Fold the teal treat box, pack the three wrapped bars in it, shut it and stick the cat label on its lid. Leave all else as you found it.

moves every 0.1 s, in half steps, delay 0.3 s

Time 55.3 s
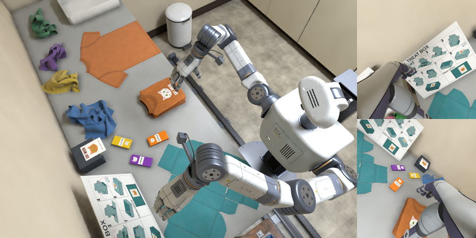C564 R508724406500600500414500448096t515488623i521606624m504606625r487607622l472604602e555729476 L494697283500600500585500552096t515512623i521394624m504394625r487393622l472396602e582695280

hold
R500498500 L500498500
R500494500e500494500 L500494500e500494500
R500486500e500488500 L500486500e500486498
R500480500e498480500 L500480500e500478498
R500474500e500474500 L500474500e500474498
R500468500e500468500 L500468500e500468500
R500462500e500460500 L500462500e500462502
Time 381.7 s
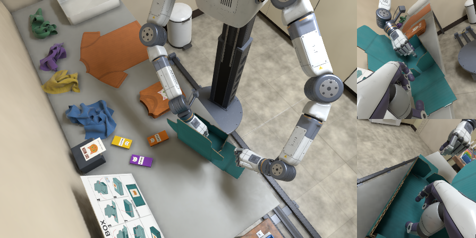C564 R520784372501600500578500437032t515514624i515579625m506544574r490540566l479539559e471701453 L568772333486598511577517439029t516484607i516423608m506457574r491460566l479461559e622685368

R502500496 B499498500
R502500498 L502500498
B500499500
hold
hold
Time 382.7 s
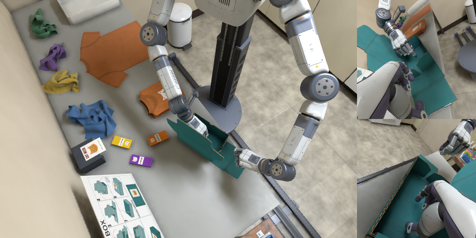C564 R520784372500600500578500437032t515514624i515579625m506544574r490540566l479539559e472701453 L567773333486599510577517439029t516484607i516423608m506457574r491460566l479461559e620685369

Re484512502 Le516506498
Re484514502 Le516508498
R500500500e482518500 Le518512498
Re480520500 Le520514498
Re478522500 Le520516498
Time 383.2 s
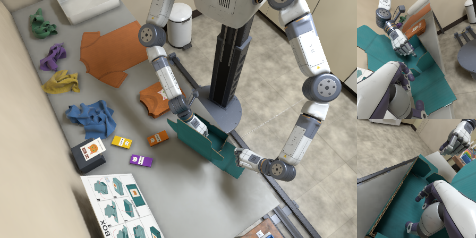C564 R520784372500600500578500437032t515514624i515579625m506544574r490540566l479539559e469704453 L567772333487599510577517439029t516484607i516423608m506457574r491460566l479461559e623686369

R500498500e478522500 Le520516498
Re478524500 Le520518500
Re478524500 Le520518500
Re480524498 Le518520500
Re482524498 Le516518500
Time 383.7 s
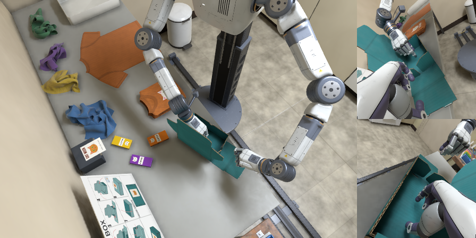C564 R520784372500600500578500437032t515514624i515579625m506544574r490540566l479539559e464709453 L567772333487599510577517439029t516484607i516423608m506457574r491460566l479461559e628691369

Re484524498 Le516518500
Re484524498 Le514520500
R500500500e484524498 Le514520500
Re486524496 Le514522500
Re486524496 Le514522500
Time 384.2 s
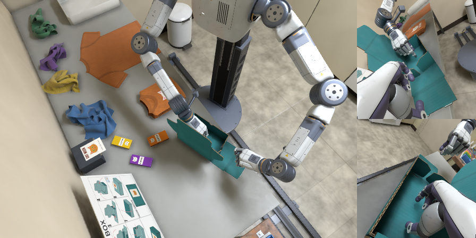C564 R520784372500600500578500437032t515514624i515579625m506544574r490540566l479539559e459716453 L567772333487599510577517439029t516484607i516423608m506457574r491460566l479461559e633696369

Re488522496 Le510520500
R500502500e490516498 L500502500e508518500
Re494512498 Le506514500
Re496510498 Le504510500
hold
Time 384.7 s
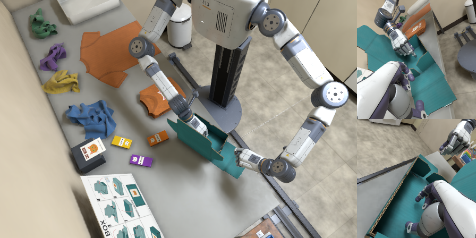C564 R520784372500600500578500437032t515514624i515579625m506544574r490540566l479539559e455722452 L567772333486599510577517439029t516484607i516423608m506457574r491460566l479461559e636701369

hold
hold
hold
R498512502t500498500i500502500 L502528496
R498522504 L502552492
R498528504 L502562492500502500500
